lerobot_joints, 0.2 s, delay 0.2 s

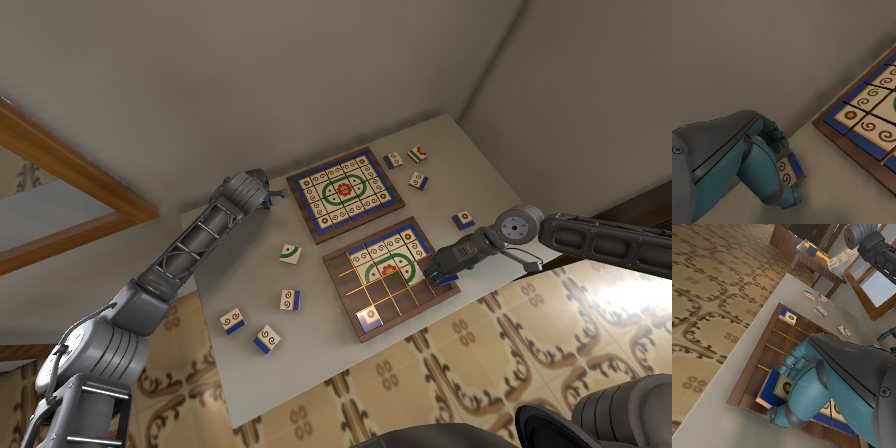R joints 70 96 -109 125 106 -46 -76, 264 -338 58, -5 -8 -100, 2 100 -8, 46, tips 15 15 124, 23 77 125, 6 77 125, -10 42 57. L joints 53 20 -70 77 26 -64 55, 639 54 59, 0 1 -100, -100 7 0, 58, tips 15 -10 124, 24 -83 126, 7 -83 125, -10 -40 66. Torso joints 373. Base. Head -19 67. Camera 215 -19 733, 37 -13 -92, -33 -95 0
{"right_j1.pos": 69.9, "right_j2.pos": 95.5, "right_j3.pos": -108.8, "right_j4.pos": 124.9, "right_j5.pos": 105.7, "right_j6.pos": -46.1, "right_j7.pos": -76.4, "right_grip.pos": 48, "right_thumb_x.pos": 15.3, "right_thumb_y.pos": 15.3, "right_thumb_z.pos": 124.2, "right_index_x.pos": 23.3, "right_index_y.pos": 76.5, "right_index_z.pos": 125.4, "right_middle_x.pos": 6.0, "right_middle_y.pos": 76.5, "right_middle_z.pos": 125.3, "right_ring_x.pos": -9.8, "right_ring_y.pos": 42.1, "right_ring_z.pos": 57.4, "left_j1.pos": 53.3, "left_j2.pos": 20.3, "left_j3.pos": -69.9, "left_j4.pos": 77.4, "left_j5.pos": 25.5, "left_j6.pos": -63.9, "left_j7.pos": 55.0, "left_grip.pos": 61, "left_thumb_x.pos": 15.1, "left_thumb_y.pos": -9.9, "left_thumb_z.pos": 124.2, "left_index_x.pos": 24.1, "left_index_y.pos": -83.4, "left_index_z.pos": 125.6, "left_middle_x.pos": 6.7, "left_middle_y.pos": -83.4, "left_middle_z.pos": 125.2, "left_ring_x.pos": -10.1, "left_ring_y.pos": -39.8, "left_ring_z.pos": 65.8, "t1.pos": 372.6, "forward.pos": 0.0, "left.pos": 0.0, "turn_left.pos": 0.0, "pan.pos": -19.1, "tilt.pos": 67.0}

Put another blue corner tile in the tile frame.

{"right_j1.pos": 68.6, "right_j2.pos": 94.1, "right_j3.pos": -109.3, "right_j4.pos": 127.0, "right_j5.pos": 102.7, "right_j6.pos": -47.7, "right_j7.pos": -78.4, "right_grip.pos": 33, "right_thumb_x.pos": 15.9, "right_thumb_y.pos": 23.1, "right_thumb_z.pos": 123.2, "right_index_x.pos": 23.6, "right_index_y.pos": 72.8, "right_index_z.pos": 125.5, "right_middle_x.pos": 5.9, "right_middle_y.pos": 72.8, "right_middle_z.pos": 124.5, "right_ring_x.pos": -9.7, "right_ring_y.pos": 41.3, "right_ring_z.pos": 58.2, "left_j1.pos": 53.8, "left_j2.pos": 19.0, "left_j3.pos": -70.5, "left_j4.pos": 71.2, "left_j5.pos": 24.7, "left_j6.pos": -61.7, "left_j7.pos": 57.4, "left_grip.pos": 61, "left_thumb_x.pos": 15.3, "left_thumb_y.pos": -9.6, "left_thumb_z.pos": 124.2, "left_index_x.pos": 24.0, "left_index_y.pos": -83.5, "left_index_z.pos": 125.6, "left_middle_x.pos": 6.7, "left_middle_y.pos": -83.5, "left_middle_z.pos": 125.3, "left_ring_x.pos": -10.1, "left_ring_y.pos": -39.8, "left_ring_z.pos": 65.9, "t1.pos": 373.0, "forward.pos": 0.0, "left.pos": 0.0, "turn_left.pos": 0.0, "pan.pos": -19.0, "tilt.pos": 67.0}
